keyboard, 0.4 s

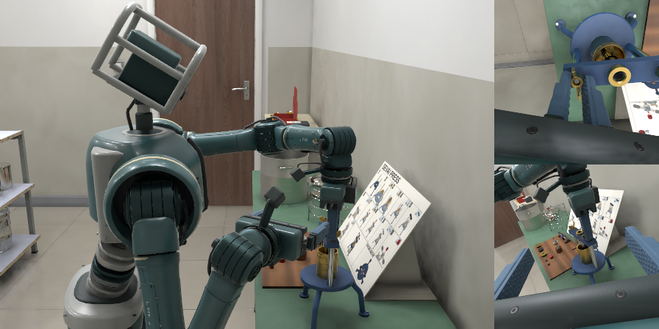R 84 332 842, 47 7 88, 88 3 -48, 110. L 191 426 1020, -1 100 0, 32 0 95, 15. Base. Camera 655, 0 26 97, 100 0 0

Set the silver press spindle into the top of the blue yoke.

L> z12
